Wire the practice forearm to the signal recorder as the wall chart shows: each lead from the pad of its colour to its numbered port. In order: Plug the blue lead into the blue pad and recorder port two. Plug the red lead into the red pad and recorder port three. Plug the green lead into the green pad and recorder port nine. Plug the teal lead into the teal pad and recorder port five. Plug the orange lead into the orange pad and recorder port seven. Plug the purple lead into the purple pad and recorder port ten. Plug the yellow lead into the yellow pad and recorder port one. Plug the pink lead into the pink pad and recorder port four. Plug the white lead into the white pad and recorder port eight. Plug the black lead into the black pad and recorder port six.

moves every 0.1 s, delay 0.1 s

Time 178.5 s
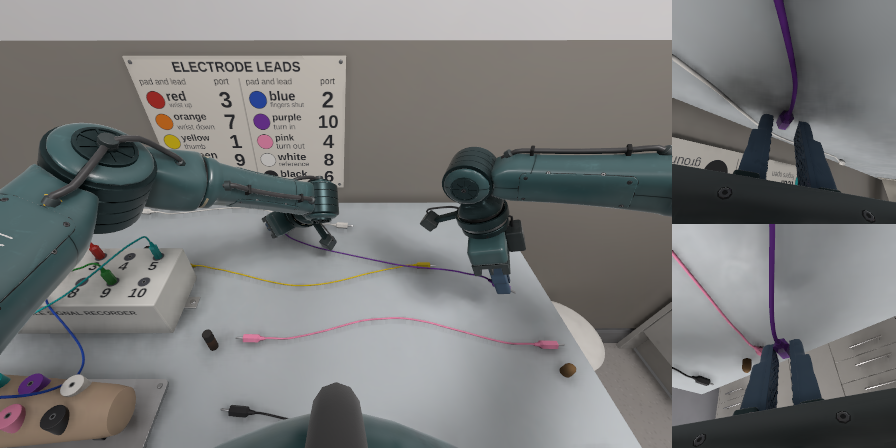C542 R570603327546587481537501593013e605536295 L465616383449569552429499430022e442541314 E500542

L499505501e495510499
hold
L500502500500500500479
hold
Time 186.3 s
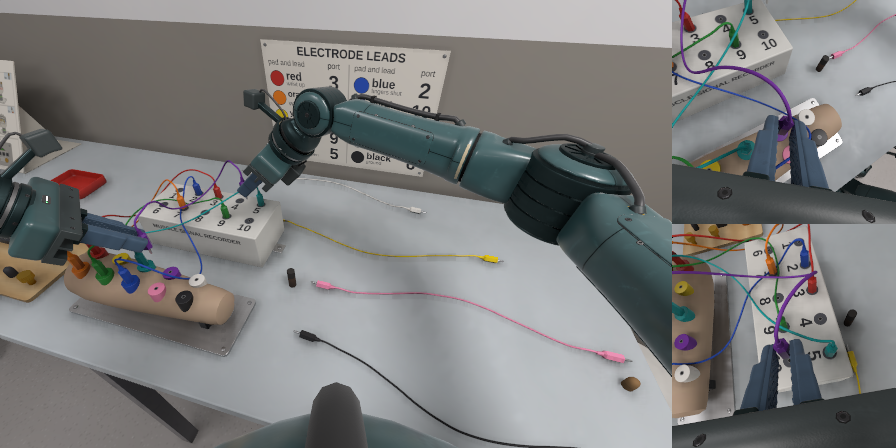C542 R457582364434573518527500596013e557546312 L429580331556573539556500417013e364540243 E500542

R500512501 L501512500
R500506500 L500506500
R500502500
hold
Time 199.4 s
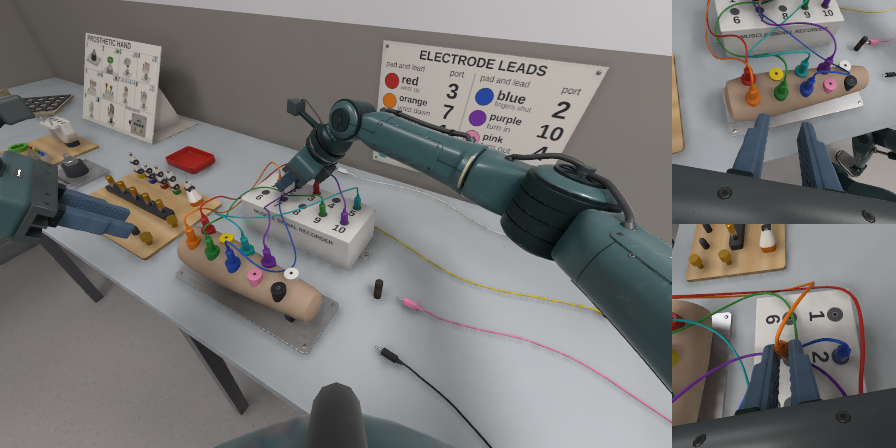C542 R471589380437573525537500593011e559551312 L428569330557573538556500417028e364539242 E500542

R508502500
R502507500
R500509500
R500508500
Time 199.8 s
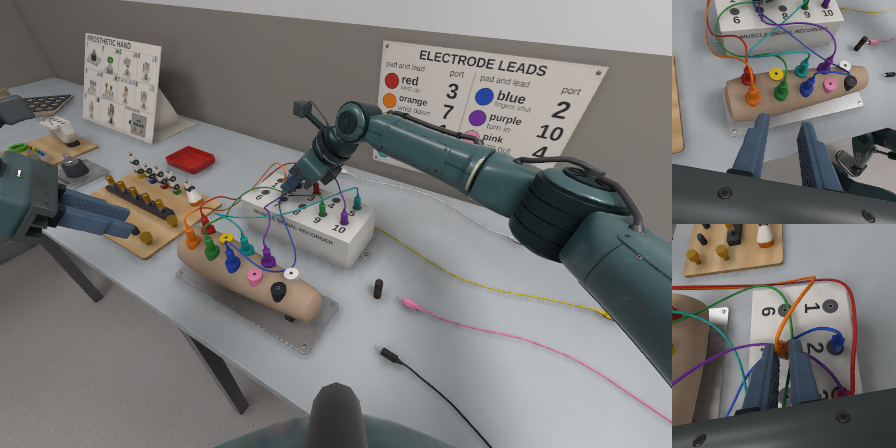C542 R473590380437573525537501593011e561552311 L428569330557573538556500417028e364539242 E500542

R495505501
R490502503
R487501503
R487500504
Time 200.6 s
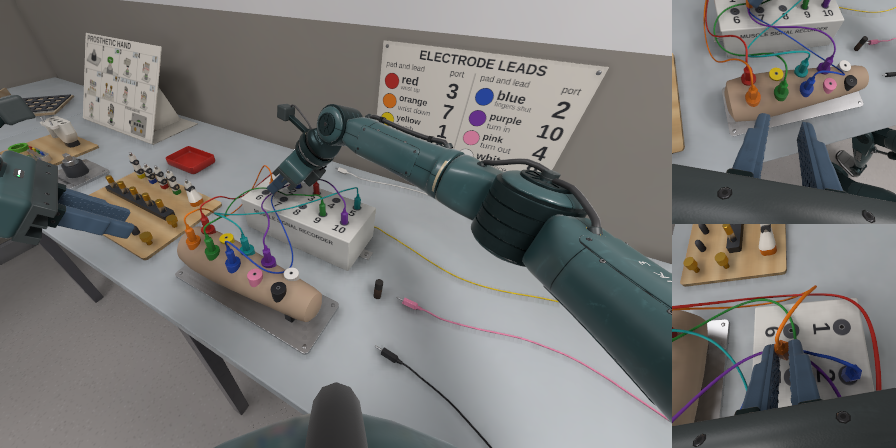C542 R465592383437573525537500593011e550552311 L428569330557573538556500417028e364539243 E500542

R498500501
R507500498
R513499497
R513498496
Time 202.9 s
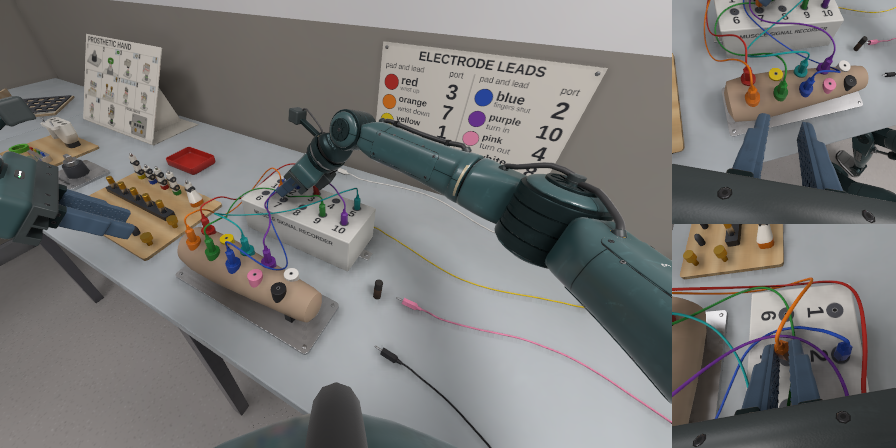C542 R470593381436573525537500593011e557553311 L428569330557573538556500417028e364539243 E500542

R501505499
hold
R500503500
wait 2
R500509500
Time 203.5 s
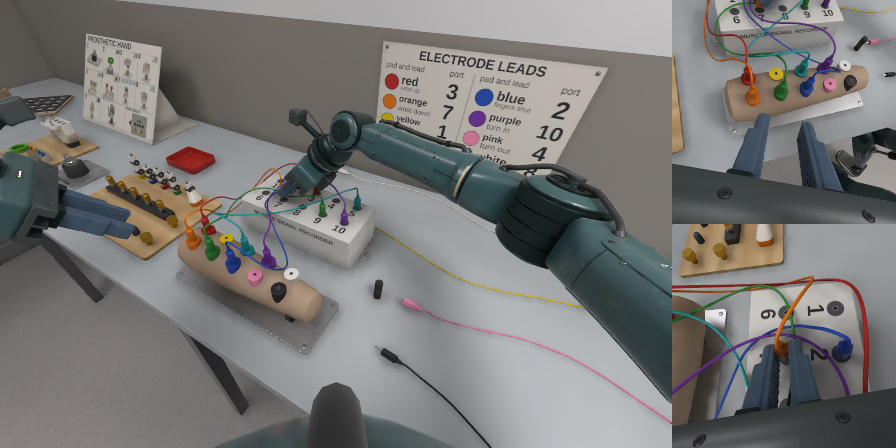C542 R471593381436573525537500593011e557554311 L428569330557573538556500417028e364539243 E500542

R500515499
R500518499
R501521499
R500520499
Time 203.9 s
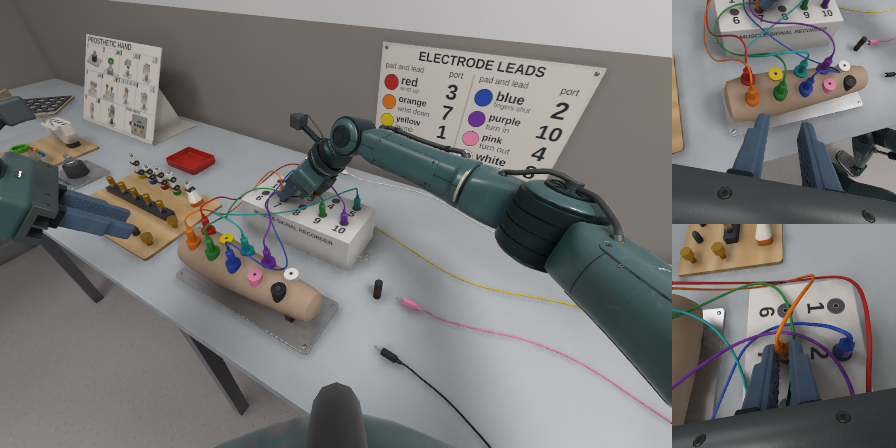C542 R470595381436572526537500593011e557555311 L428569330557573539556500417028e364539243 E500542

R501517499
R500512500
R500507500
R500504500
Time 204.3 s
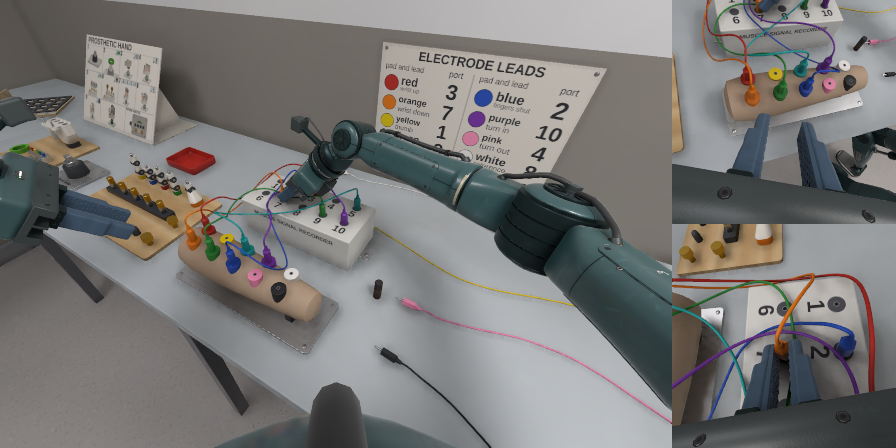C542 R471596381435572526537500593011e557556311 L428569330557573538556500417028e364539243 E500542

R500501500
R500500500
hold
hold
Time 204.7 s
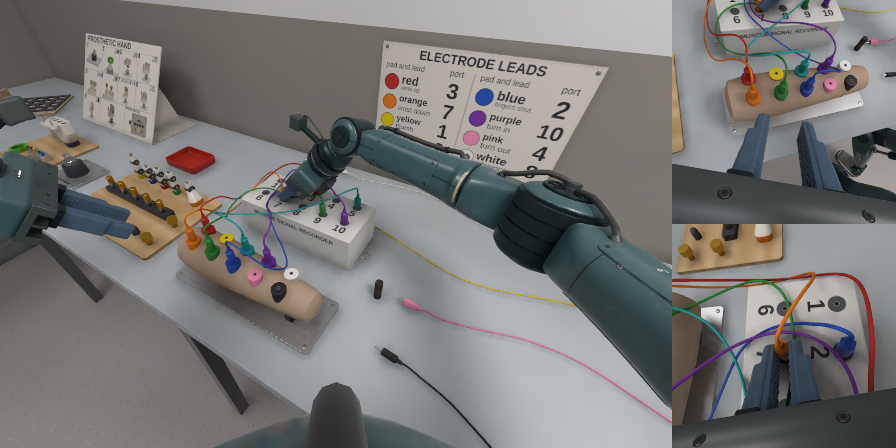C542 R471596381436573525537500593011e557555311 L428569330557573538556500417028e364539242 E500542

R500500500500500500510
R500500500500500500509
hold
R500500500
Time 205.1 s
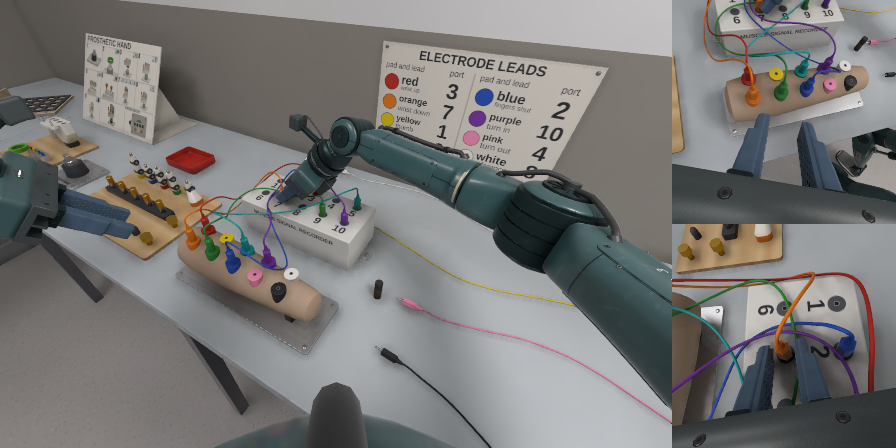C542 R471596381436573525537500593020e557555311 L428569330557573538556500417028e364539242 E500542

hold
R500501500
R501500500
R502497499
R504491498
R506482498
R508474498500500499500e510484503
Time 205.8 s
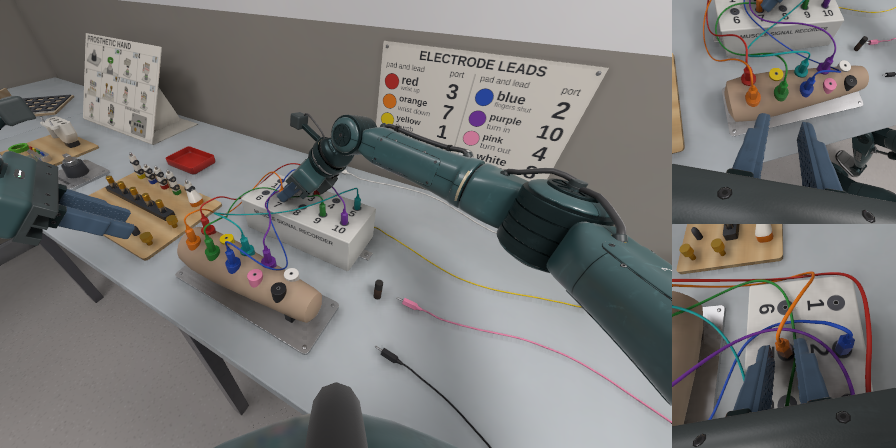C542 R472594380436573525537500593020e559554311 L428569330557573538556500417028e364539242 E500542

R509468497499499498500e509478503 L501500502499501501500
R514471496498498495508 L503501504498503504500
R520478496496497491500 L506501508496505507500
R526486494495497487500 L509501511494507509500
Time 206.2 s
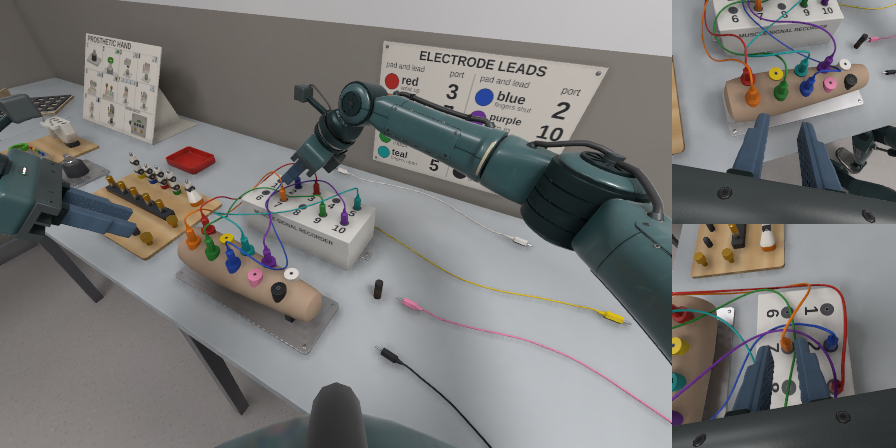C542 R476582379439576523536500593026e563546312 L429569331556575536554500416028e365539245 E500542

R531493493494496484500 L510502513493508511500
R534497493494495483500 L511502514493508513500
R534498493494495483500 L511502514494509513500
R535499493494495482500 L511502513495509513500
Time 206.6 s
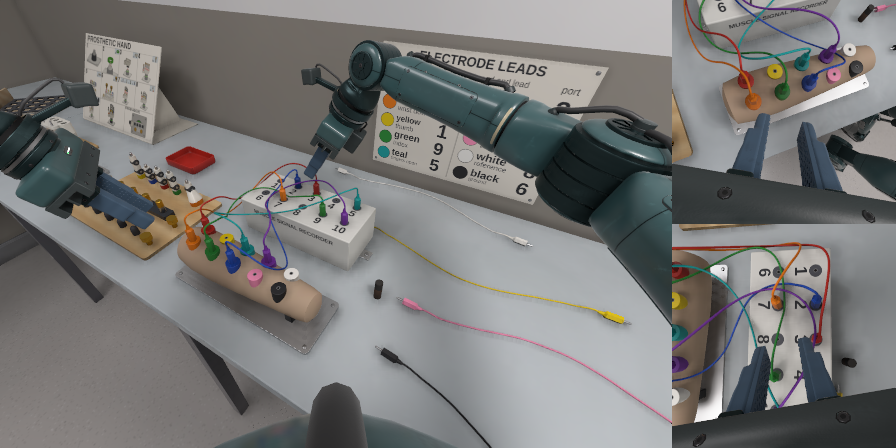C542 R489578376457589514530500595028e563538312 L433570336546586522544500410028e369537262 E500542

R535499492495495481500 L511503513495509514500
R534499492496495482500e497485500 L511502514495509514500
R534498493495496482500 L511502514495509514500
R534498493496496482500 L511502514496509514500
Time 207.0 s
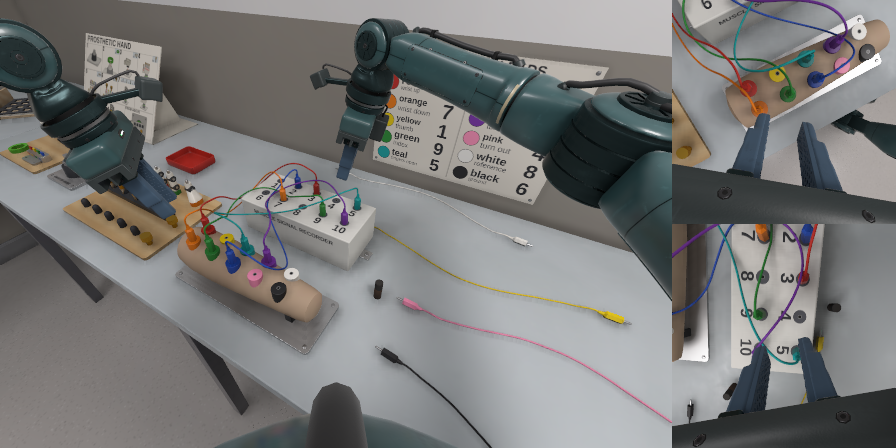C542 R505577373482598504524500597028e562532312 L438570342529595509531500405028e377533279 E500542

R533498492496495482500 L511502514497509513500
R535498492496495481500 L511502514497509514500
R535499493497495481500 L511502514498509514500e529487525
R535498493497495481500 L512502514499509514500
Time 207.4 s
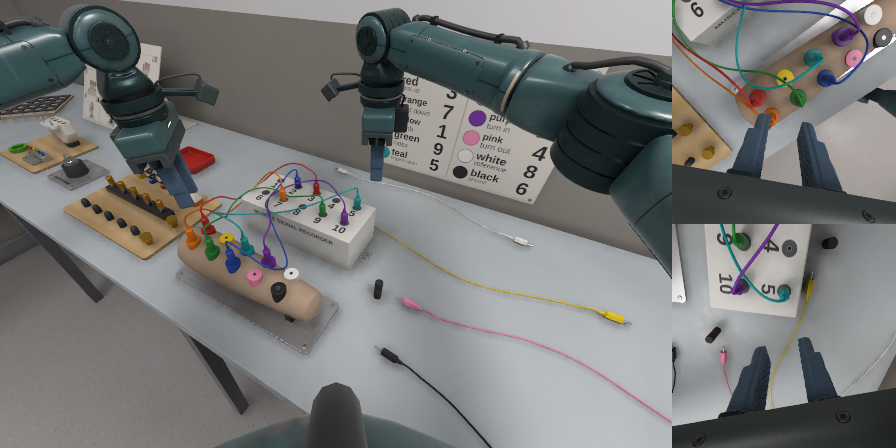C542 R520576369510600498517501598028e562529311 L443571348509600501518499402028e389530293 E500542

R534498492497495482500e505492498 L511501514499509515500
R534498493498495482500 L511502514499509515500
R535498493499496482500 L511502514500509514500
R534498492499496481500e507488497 L512502514500509514500
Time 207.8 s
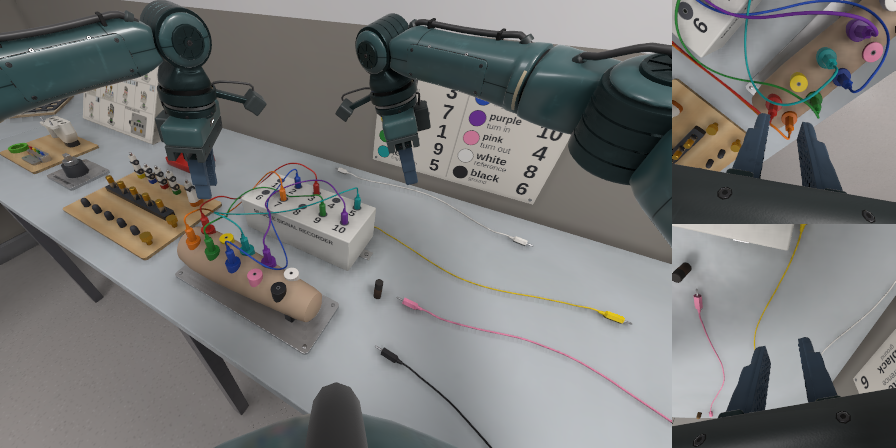C542 R536575366537593496510500599028e564526311 L448572354487599499504500400028e403525302 E500542

R534498493499495481500e504481496 L512502514501509514500
R533497493499495482500e505482495 L511502513501509514500
R531498493499496483500 L510502513501508513500
R525499495499497487500 L508501511502507510500
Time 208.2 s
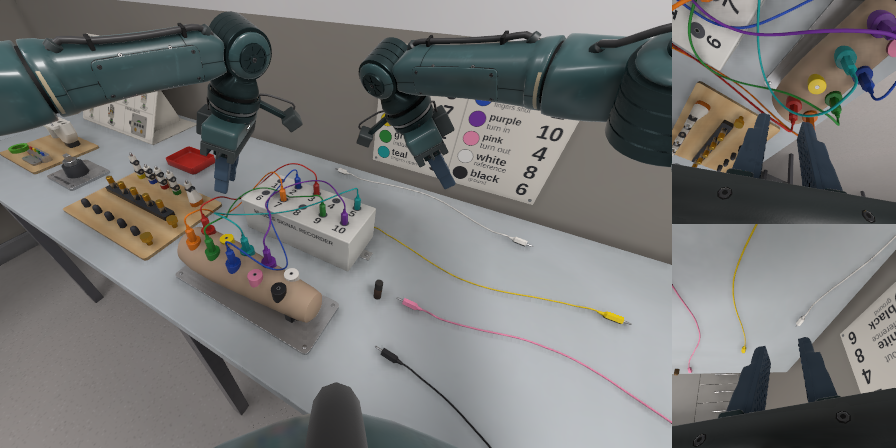C542 R553574363564577499503500600028e568519309 L454573361464593504489500401028e420523309 E500542

R518499496499498491500 L505501507502505507500
R510499498500498494500 L503501504501503505500
R503500499
hold
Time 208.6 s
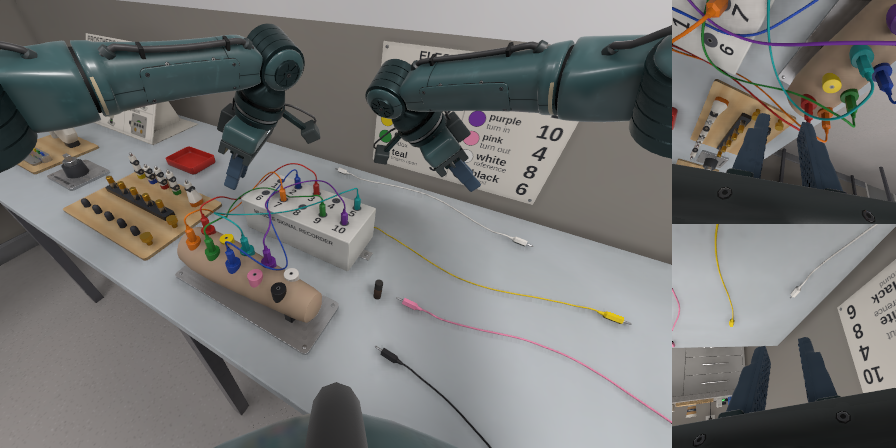C542 R559573361573568500500500600028e570518308 L456574364455589508483500401028e425523310 E500542

hold
R500500500
B500500496
B502502487
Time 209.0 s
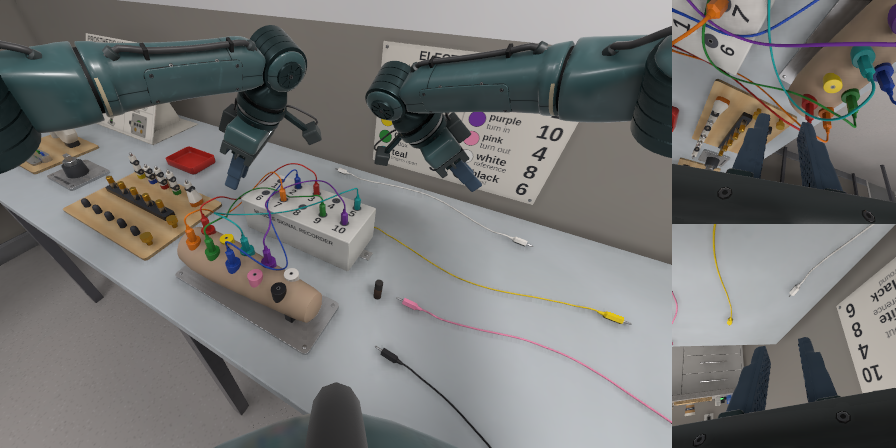C542 R560573361573568500499500600028e570518308 L456574364455589508483500402028e425523310 E500542

R500500500 B504504473
B506505459
B507506447
B509508439
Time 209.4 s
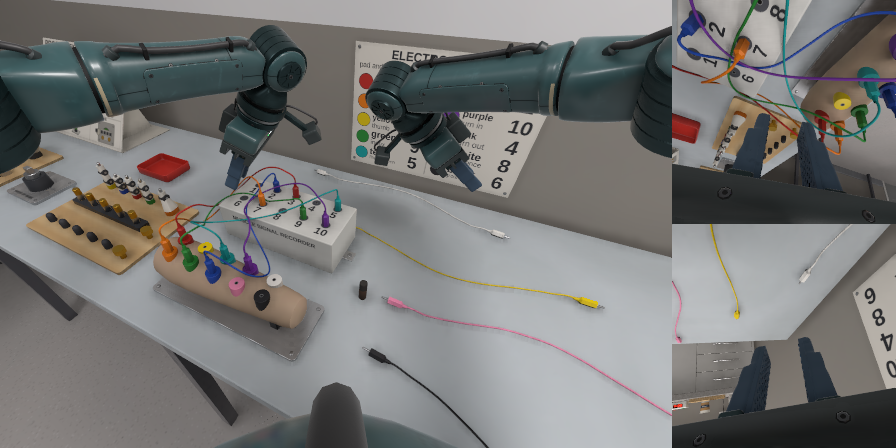C542 R560573361573568500499500600028e569518309 L456574364455589508483500402028e423523308 E500542

B510509432
B510509428
B510508429
B510508430
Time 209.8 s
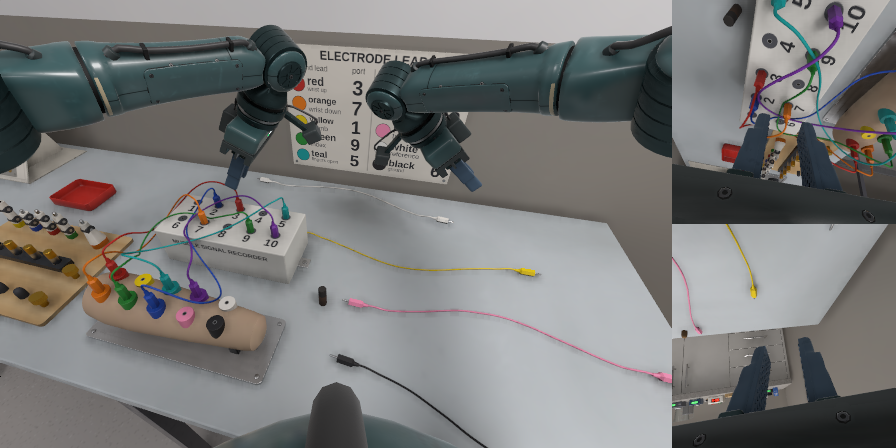C542 R560573361573568500499500600028e568518309 L456574364455589508483500402028e423523307 E500542

B509508436
B508507444
B506506456
B505504467
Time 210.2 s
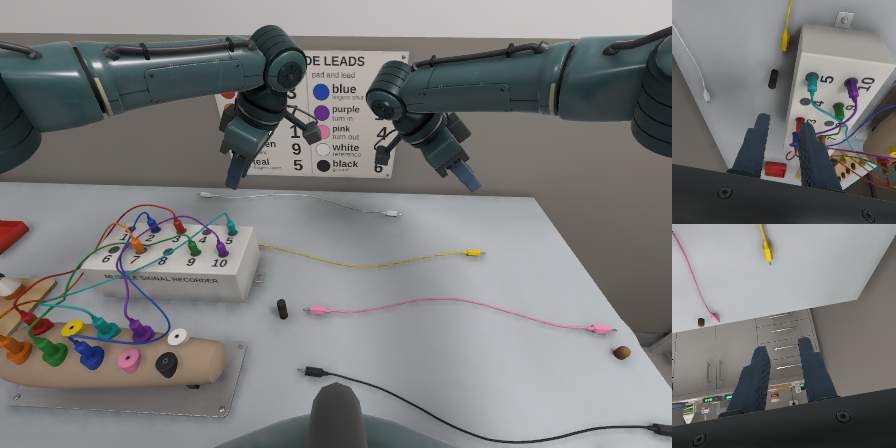C542 R559573361573568500499500600028e569518309 L456574364455589508483500402028e424523309 E500542

B503502481
hold
hold
R499507500 B500500500
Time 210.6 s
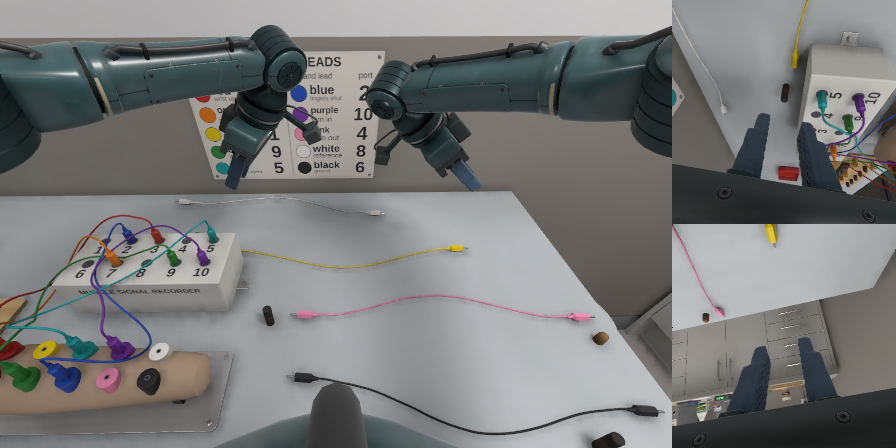C542 R559573361573568500499500600028e570518308 L456574364455589508483500402028e425523310 E500542

R498518501
R497532501
R496542501500499500500
R495548501
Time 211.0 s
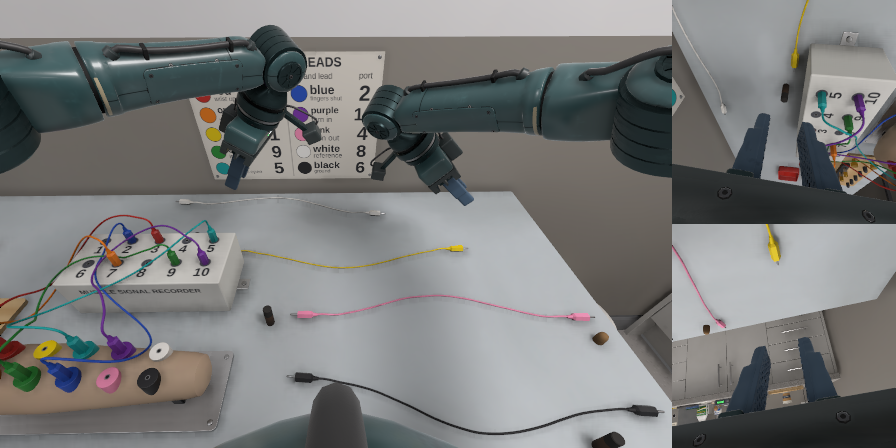C542 R558586362573568501499500600028e569526310 L456574364455589508483500402028e425523310 E500542

R495551501e488527505
R496547501501499500500
R497539501
R499527500
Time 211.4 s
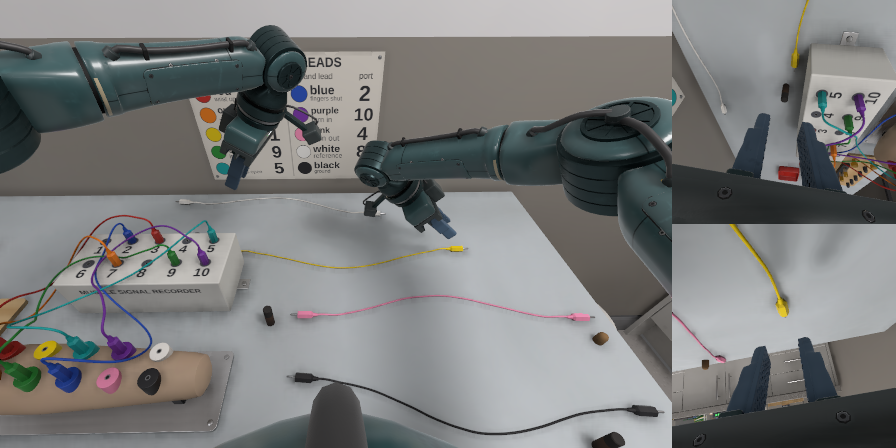C542 R557604362573568502498500600028e565535312 L456574364455589508483500402028e425523310 E500542

R500516500
R500506500
hold
hold
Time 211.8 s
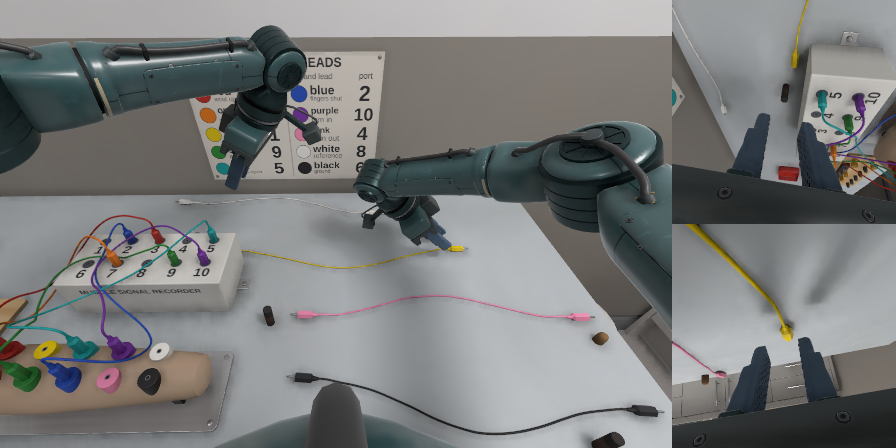C542 R556611362573568502497500600028e563540312 L456574364455589508483500402028e425523310 E500542

R505503501500500500494
R511506502499501500500
R515509502
R516510502500501501500
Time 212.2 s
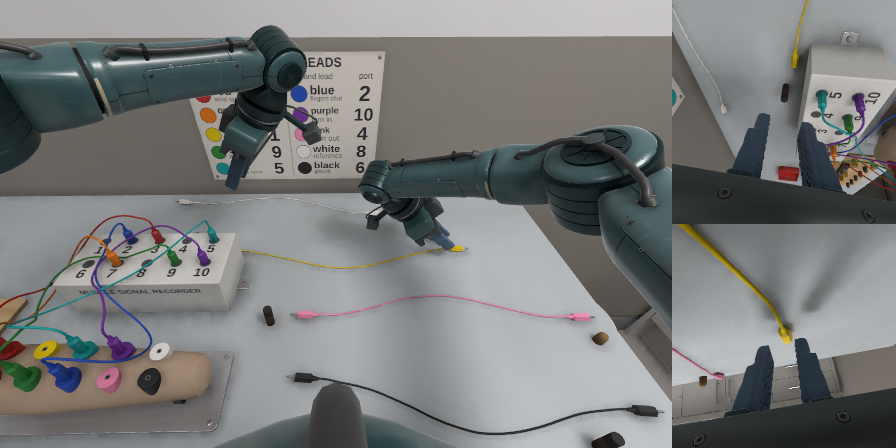C542 R559612363573568501498500600022e564541312 L456574364455589508483500402028e425523310 E500542

R514511501
R510510500
R506508500
R503505500
